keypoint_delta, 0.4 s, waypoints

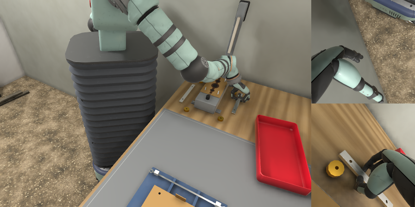R 414 607 761, -2 100 0, 90 2 -43, 2, tips 15 28 91, 15 52 92, 4 34 54. L -320 866 1253, -72 67 18, -69 -71 -12, 81, tips 13 10 103, 18 -89 104, 3 -89 105. Base. Camera 1366, 2 64 77, 100 -3 0

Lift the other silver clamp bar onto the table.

R501499499495501503503501499t500497500i500503500m500500500 L500500500 B500500500
